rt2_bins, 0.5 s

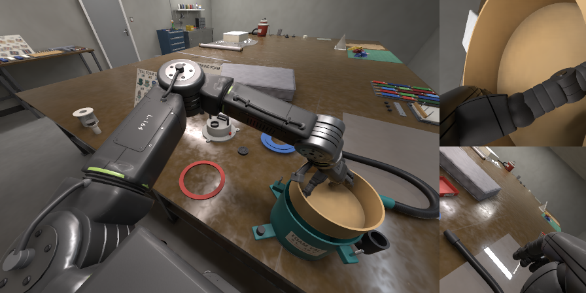R 546 -347 353, 25 6 -97, 95 20 26, 81, tips 13 -10 103, 18 89 104, 3 90 105, -11 90 102, -24 88 86. L 488 -69 213, 48 21 -85, -8 98 19, 81, tips 100 -5 46, 18 -87 105, 4 -125 89, -11 -115 86, -13 -29 52. Base. Head 31 43. Camera 125 40 567, 63 38 -68, 51 -86 0

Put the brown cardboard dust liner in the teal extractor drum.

0 128 128 128 128 128 128 0 128 128 128 128 128 128 128 128 128 128 128 128 128 128 128 128 130 127 128 128 128 0 128 128 128 128 128 128 128 128 128 128 128 128 128 128 128 128 128 128 128 128
